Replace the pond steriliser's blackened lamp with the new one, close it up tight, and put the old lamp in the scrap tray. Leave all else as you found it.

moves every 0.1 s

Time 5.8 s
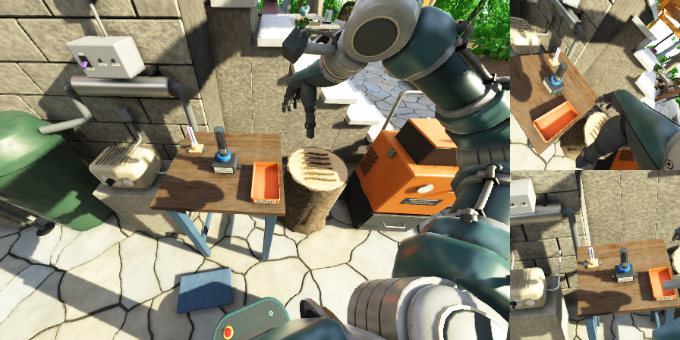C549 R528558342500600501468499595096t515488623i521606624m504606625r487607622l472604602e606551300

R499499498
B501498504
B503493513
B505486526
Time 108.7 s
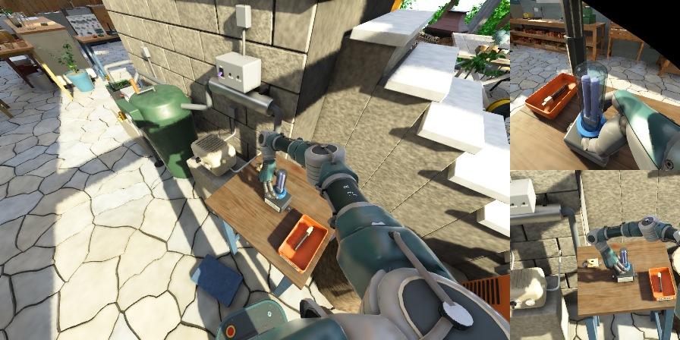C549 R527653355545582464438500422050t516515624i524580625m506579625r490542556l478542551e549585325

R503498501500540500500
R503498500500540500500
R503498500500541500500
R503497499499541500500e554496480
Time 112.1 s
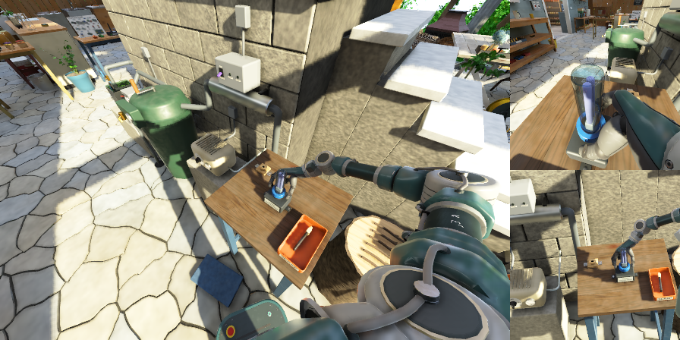C549 R528654356463582456424500564074t515502624i523591626m507591626r490541565l478540559e603579299

R496499500501459500500l501499501e459513536
R496499499500460500500e453512536
R495499498500460500500e447512535
R495500498501459499500e443508532
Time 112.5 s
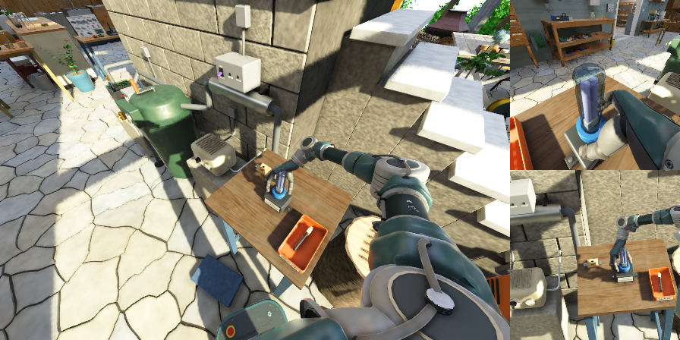C549 R527653355493582443400499510074t515502624i523591626m507591626r490540566l479539560e583584313

R496500498501459499500e439505530
R496500497500459499500
R496500497500459499500
R496500496501459499500
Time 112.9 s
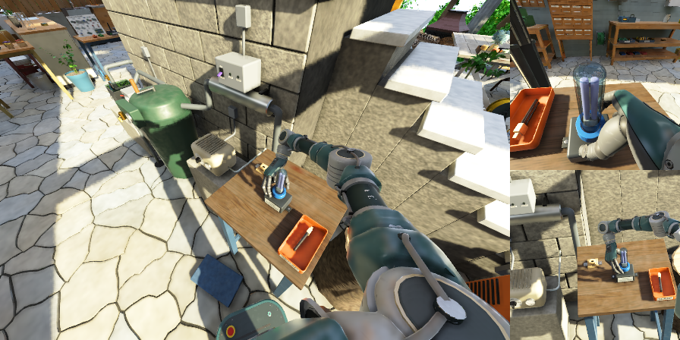C549 R527653355527582450413499451074t515502624i523591626m507591626r490540566l479539560e559586323

R497499495501459499500
R498499495501459499500
R499500494501459499500e478493505
R499500494501459500500e488490505
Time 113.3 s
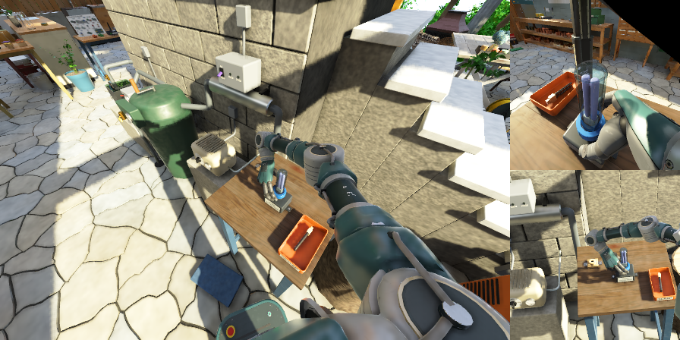C549 R527653355551582476458500409074t515502624i523591626m507591626r490540566l479539560e547584326

R499499494500460500500e494489504
R499499494500460500500e496485505
R500499494500460500500e500483504
R501500494500460500500e504485503
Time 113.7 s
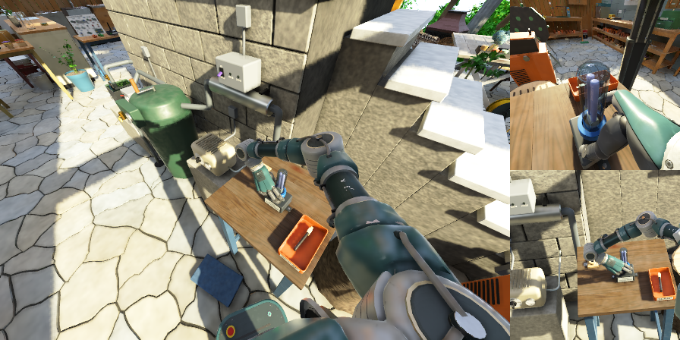C549 R527653355556582510518500402074t515502624i523591626m507591626r490540566l479539560e546577328

R501500494501460500500e508486502
R502499495500461501500e510486502
R503499495500461501500e513486501
R503500496500461500500e514487500
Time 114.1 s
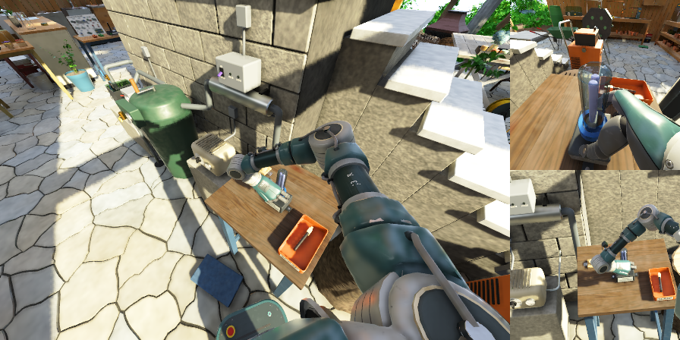C549 R528653355540582541571501430074t515502624i523591626m507591626r490540566l479539560e551571329

R503499496500461500500e514484500
R503499497500460500500e520488498
R503499497500460501500
R504499498501461501500
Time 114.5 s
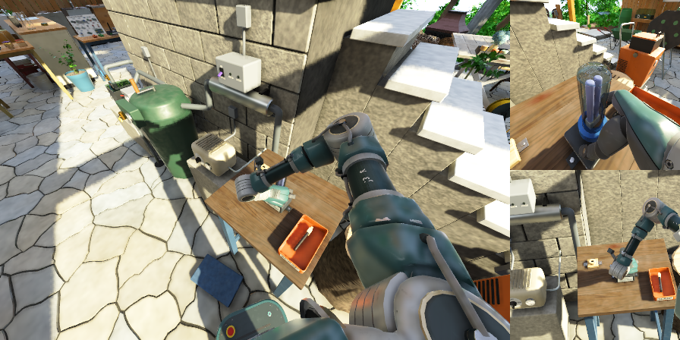C549 R528653355509582556599500483074t515502624i523591626m507591626r490540566l479539560e560565328

R504499500501461501500
R503499500500461501500e534488489
R502499500500467500500
R502499499501476500500
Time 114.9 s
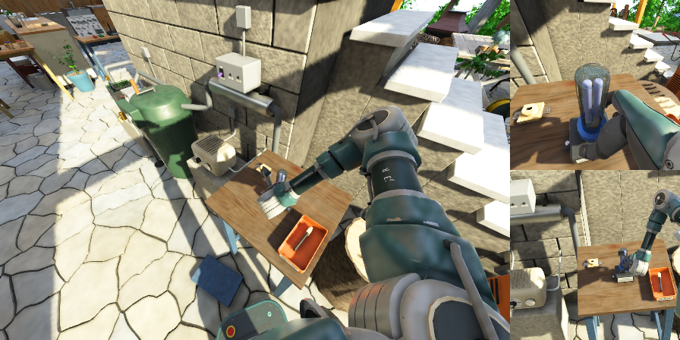C549 R528654355478582553592500538074t515502624i523591626m507591626r490540566l479539560e572560324

R500499500501487501500
hold
hold
hold
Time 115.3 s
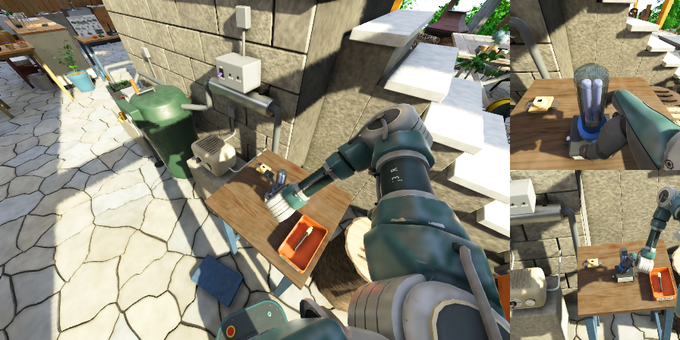C549 R528654355471582550587501549074t515502624i523591626m507591626r490540566l479539560e575558323

hold
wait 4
Rt500505500i501497500m500495500
hold
Rm500495500
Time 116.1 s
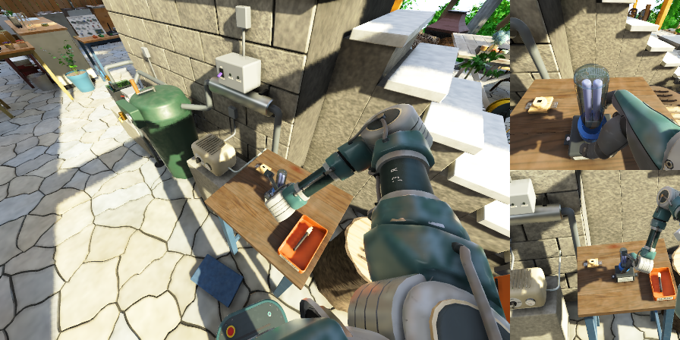C549 R528654355472582550587500549069t515505625i524590626m506588626r490540566l479539560e575558323

Rt500504500i500497500m500495500
Rt500504500m500495500
Rt500504500i500497500m500494500
Rt500504500i500497500m500494500
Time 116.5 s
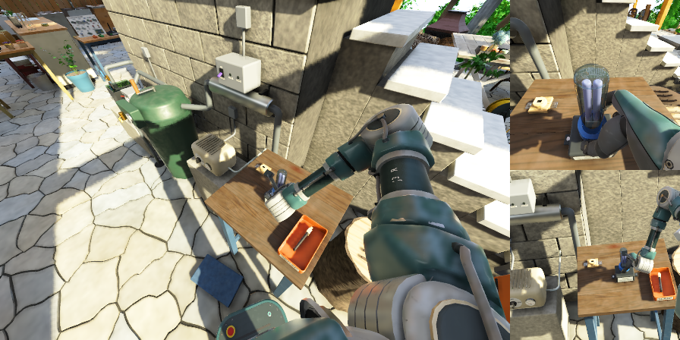C549 R528654355472582550587500549059t515510624i524586626m506581626r490540566l479539560e575558323

Rt500499500i500497500m500494500
Ri500497500m500500499
Ri500496500m500500499
R499500499i500496500
Ri500496500
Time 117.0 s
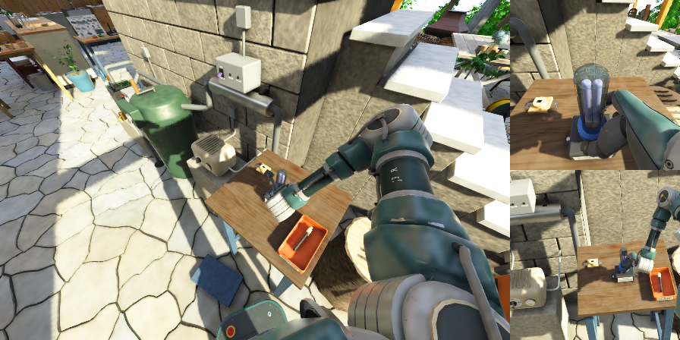C549 R528654355472582550587500549056t515509625i524579626m506580625r490540566l479539560e575558323

Ri500495500
Ri500494500
Rt500505500i500497500m500498500
R499499499t501519498i499491498m500491498r500500498l500501498
Rt502532494i498485496m499485496r500500497l500500497
Rt503536492i498481496m499483495r500500497l501500497
R499499498500504499500t503537491i498479495m499481495r500500497l501500497
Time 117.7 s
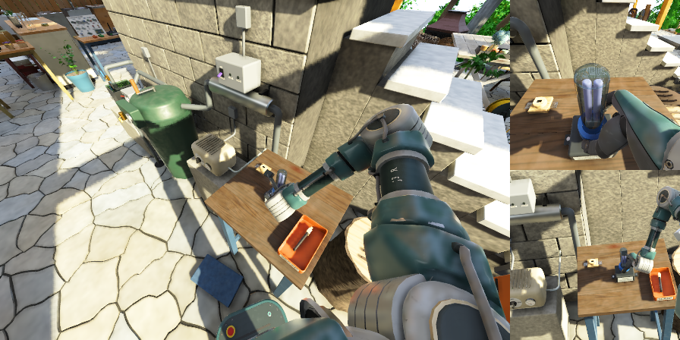C549 R528654355472582550587501549051t515512624i524577625m506578625r490540563l479539557e575558323

R498499498500511499500r500500497
R497499498500521499500m500482495r500500497l500500498
R496500498500532499500r500500497l500500498
R494500498501538499500
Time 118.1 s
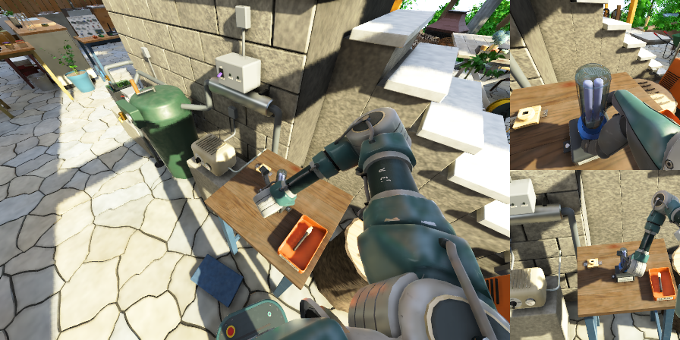C549 R528654355488582556598500520050t515512624i524576625m506578625r490540560l479539554e567562326

R494499499501540499500r500501497l500501498
R494499500500541499500
R494499500500541499500
R494499501500541499500r500501499l500501499
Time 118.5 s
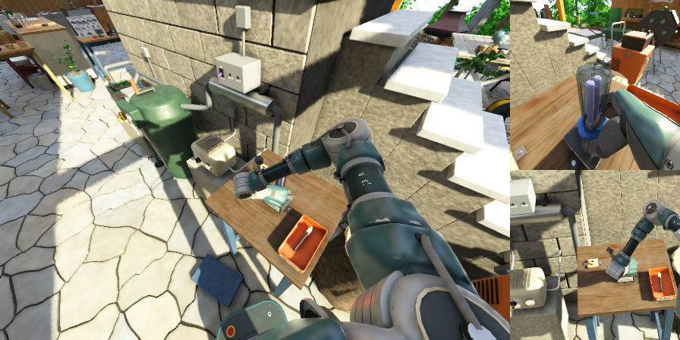C549 R528654355519582554595500468050t515513624i524577625m506578625r490541557l479540552e557570328

R494500502500541499500e478512502
R495500503500540499500e475506503
R495499504500540499500r499501499l500501499e480508501
R496499504501541499500
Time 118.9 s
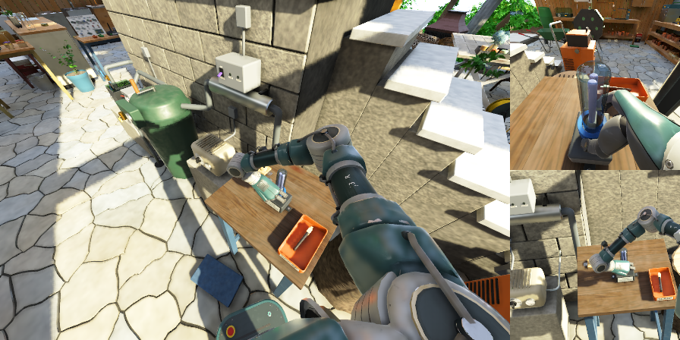C549 R527653355549582530553500415050t516513624i524578626m506578625r490542556l478541551e548574329

R496499505501541499500
R497499505500540500500
R498499505500540500500
R499499505501541499500t500535491i498477495r500501500
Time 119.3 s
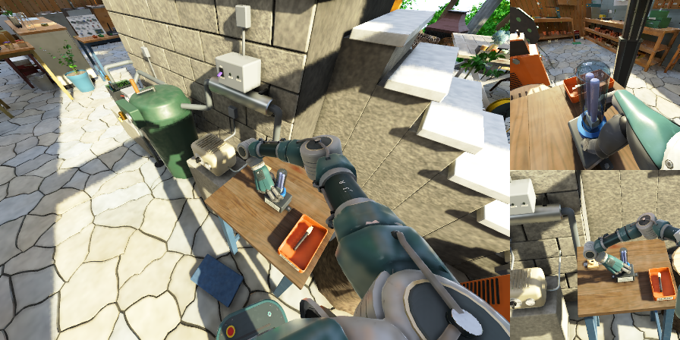C549 R527653355557582501502500400050t517513624i524578626m506579625r490542556l478542551e545581328

R499498505501541499500
R500498505500541500500
R501498505500541500500
R502498504501541500500
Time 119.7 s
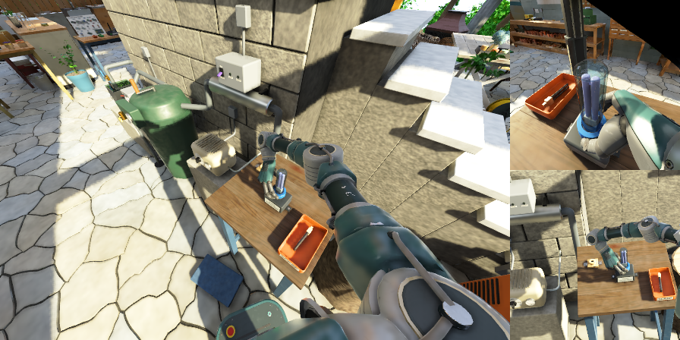C549 R527654355545582464438500422050t517513624i525578626m506578625r490543556l478542551e548585326

R502497503501541500500e536499495
R503497503500541500500
R503497502500541500500
R503496501501541500500
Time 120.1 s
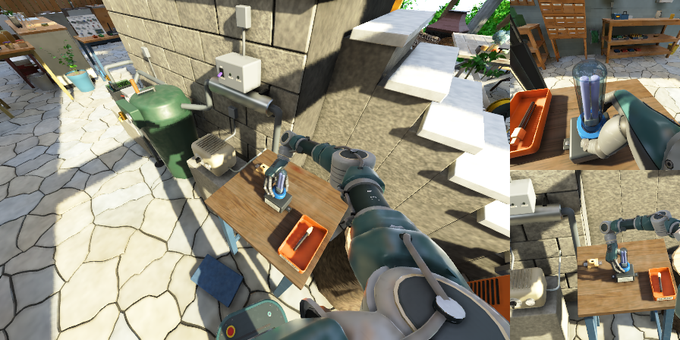C549 R527655355517582445404501471050t516513624i525577626m506578625r490543556l478542551e567586321

R504496500500541500500e558494474
R504496500500542500500e555491472
R504496500500542500500e552489468
R504496499501542501500e548487465
